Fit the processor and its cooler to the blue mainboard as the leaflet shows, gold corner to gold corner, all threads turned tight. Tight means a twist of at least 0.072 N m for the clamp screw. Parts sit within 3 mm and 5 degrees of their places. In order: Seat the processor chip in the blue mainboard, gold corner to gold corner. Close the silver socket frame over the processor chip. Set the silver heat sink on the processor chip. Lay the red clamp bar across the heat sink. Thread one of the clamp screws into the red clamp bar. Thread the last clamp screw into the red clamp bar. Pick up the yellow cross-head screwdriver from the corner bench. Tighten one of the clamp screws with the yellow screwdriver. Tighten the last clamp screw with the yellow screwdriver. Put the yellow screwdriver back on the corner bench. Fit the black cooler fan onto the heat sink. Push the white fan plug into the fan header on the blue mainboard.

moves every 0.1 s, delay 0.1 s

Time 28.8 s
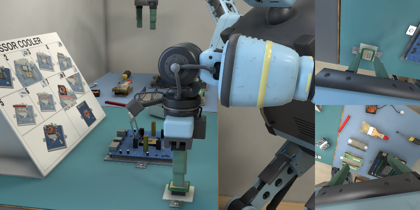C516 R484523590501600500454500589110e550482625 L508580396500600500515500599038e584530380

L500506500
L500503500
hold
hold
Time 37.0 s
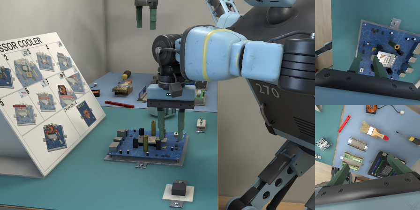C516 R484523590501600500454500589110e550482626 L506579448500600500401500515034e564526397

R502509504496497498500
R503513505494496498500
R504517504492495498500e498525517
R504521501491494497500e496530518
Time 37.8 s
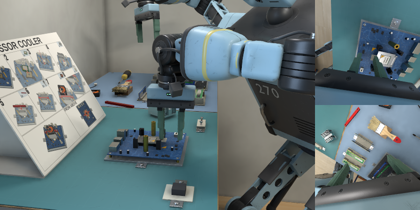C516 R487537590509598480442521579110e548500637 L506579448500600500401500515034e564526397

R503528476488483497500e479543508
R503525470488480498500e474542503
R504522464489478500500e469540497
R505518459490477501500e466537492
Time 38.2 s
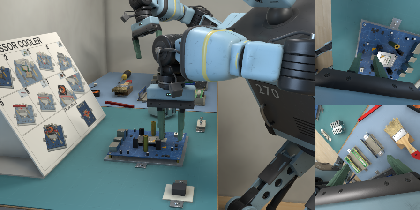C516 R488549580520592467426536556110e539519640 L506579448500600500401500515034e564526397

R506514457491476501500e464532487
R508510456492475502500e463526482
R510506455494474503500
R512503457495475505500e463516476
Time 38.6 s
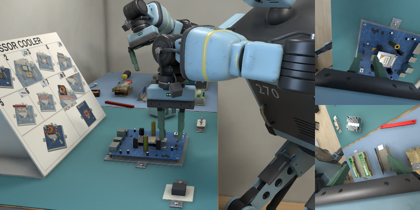C516 R491555562531588464411540521110e524533635 L506579448500600500401500515034e564526397

R512501460496476505500e468503476
R513498464497477506500e470498473
R513497468499478506500e472497473
R513497473500480506500e476494474
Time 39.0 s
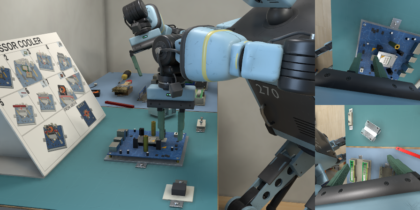C516 R497555545536589471407533484110e509537624 L506579448500600500401500515034e564526397

R512497477500483506500e480493476
R510497481500486505500e484494480
R508497486501489504500e488494485
R506498490501492503500e492493489
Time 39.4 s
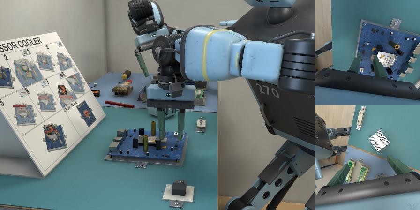C516 R502554534535592482412526460110e500534613 L506579448500600500401500515034e564526397

R504499494500495502500e495497492
R502500497e498500497
R501500500500499500500e499501498
Re500500500
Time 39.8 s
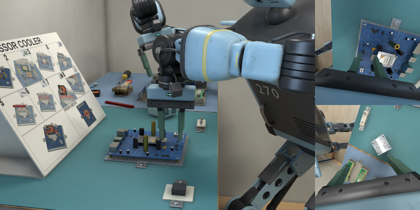C516 R504554531534593485415523453110e498533610 L506579448500600500401500515034e564526397

hold
hold
R499506495501497504500 L500495500
R497514489503493508500 L500488500
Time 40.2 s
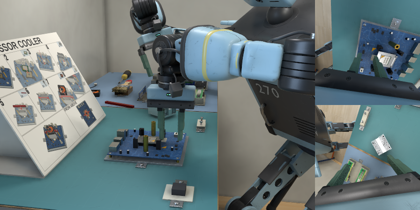C516 R504554531533593486415523452110e498533610 L506579448500600500401500515034e564526397

R496525481505487514500 L503480498
R494533475506483519466 L507475494e507486495
R494532474505483519500 L516476486e516486486
R495526478503486516500 L527480478e527489476
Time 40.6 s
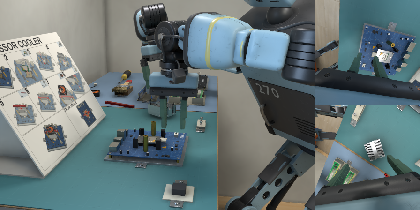C516 R502565523513599497423509437103e492534600 L508570446500600500401500515034e565522397

R497517486501491511500e494502485 L536484471e535493471
R499508493500496505500 L541487467e541497468
L543487465e544498470
L543488465e547499472
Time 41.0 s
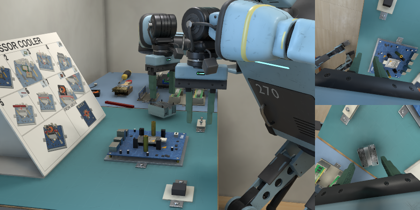C516 R501571518500600500430500428076e489536592 L524564434499600499401500515034e580518385

R500500500500500500500 L543488465e549501475
L543488465501500499500e550502479
L543488465e552504482
L543487465e552505486
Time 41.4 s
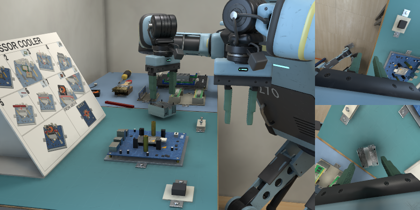C516 R501571518500600500430500428076e489536592 L543559419500600500401500515034e601519374

L541489466e551505490
L538489469
L529492477
L518495485
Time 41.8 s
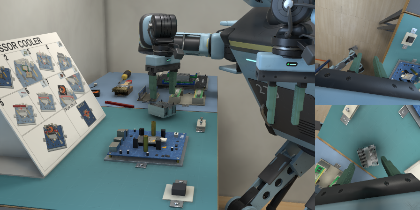C516 R501571518500600500430500428076e489536592 L560554405500600500401500515034e623521370

L508497492
hold
hold
hold
R500503500
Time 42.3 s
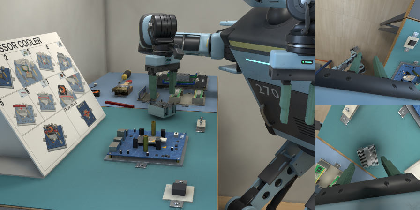C516 R501571518500600500430500428076e489536592 L563553402500600500401500515034e629522370

R499508499500499501500
R499515499
R499520499500499500500
R499521499
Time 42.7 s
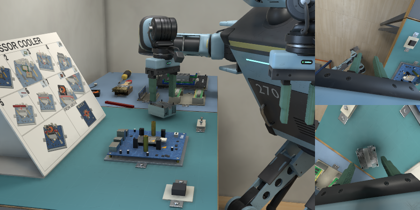C516 R501575517499600500431499428076e489537592 L563553402500600500401500515034e629522370

R499518499
R499513500
R500507501
R500503500
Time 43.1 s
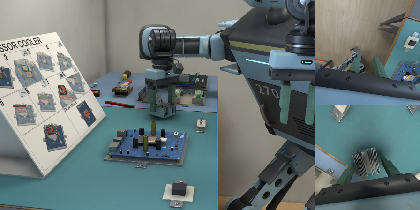C516 R500582517500600500431500427076e489541592 L563553402500600500401500515034e629522370

hold
hold
R500500500500500500460
R500499500500500500460
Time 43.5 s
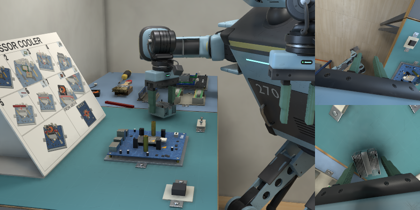C516 R500583517500600500431500427076e489542593 L563553402500600500401500515034e629522370

R500499500500500500460
R500500500500500500460
R500500500500500500490
R500500500500500500490
R500500500500500500490
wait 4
R500495500
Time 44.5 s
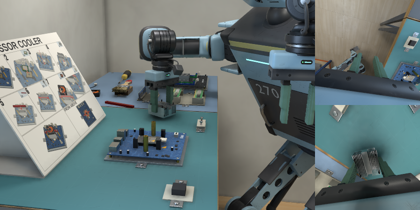C516 R500583517500600500431500427058e489542592 L563553402500600500401500515034e629522370

R500487499500501500500
R499474493500505500500
R499465486500509500500e493480482
R497464474500514500500e492468472
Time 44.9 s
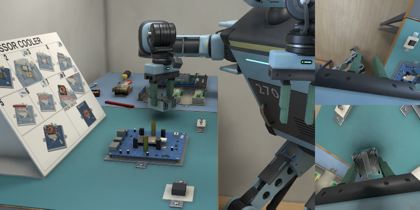C516 R500575515500600500428500431058e489539591 L563553402500600500401500515034e629522370

R495471462500519500500e491472463
R494481451500522500500e492480451
R494492445500522499500
R493496441499522500500 L500500500
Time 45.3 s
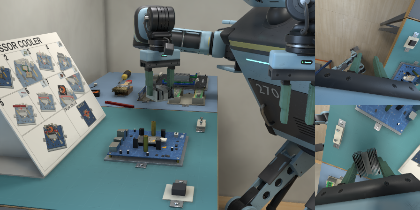C516 R498565498500600500411500454058e485529575 L563553402500600500401500515034e629522370

R492499441499522500500
R492498441500522500500
R492498441500522500500e510491444
R493499442499522500500
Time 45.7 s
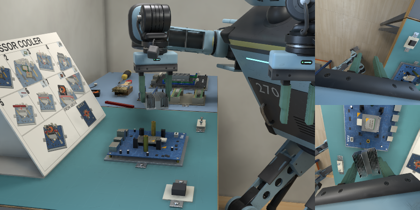C516 R495564472500600501401500485058e486526550 L563553402500600500401500515034e629522370

R493501446499520500500
R494507456499516500500
R495514470500511501500
R497516485500506501500
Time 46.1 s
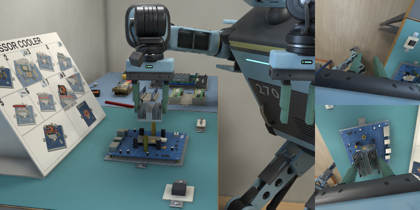C516 R493566452500600500401500512058e493524529 L563553402500600500401500515034e629522370

R499513495
R500507500
hold
hold
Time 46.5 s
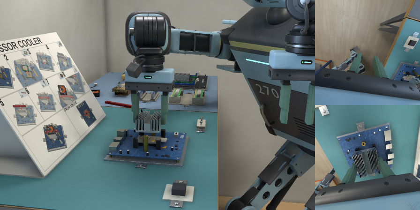C516 R493571449499600500401499515058e494527525 L563553402500600500401500515034e629522370

hold
R499500500
R499501501
R500503501
R500504501
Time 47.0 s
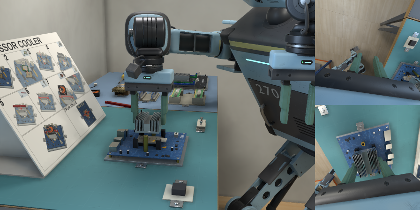C516 R492571449499600500401499515058e494527526 L563553402500600500401500515034e629522370

R500504501
R500504501
R500505501
R500505500
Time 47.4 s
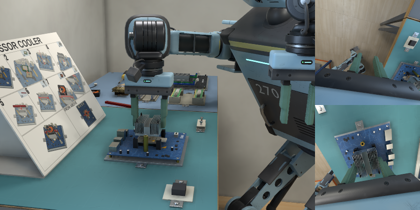C516 R492573450499600500401499515058e494529526 L563553402500600500401500515034e629522370

R500504500
R500504500
R500505500
R500504500
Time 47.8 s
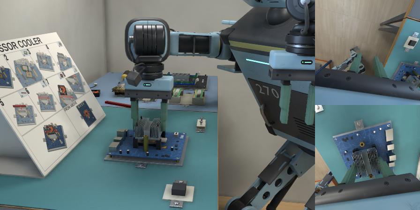C516 R492575450499600500401499515058e493530526 L563553402500600500401500515034e629522370

R500503500
R500501500
R500501500500500500510
hold
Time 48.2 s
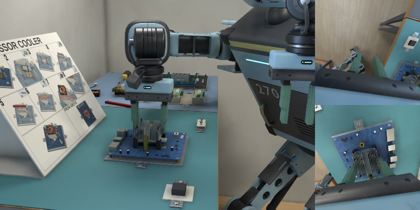C516 R492577450499600500401499515058e493531526 L563553402500600500401500515034e629522370

hold
hold
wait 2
R500495500
R500488501e501490500
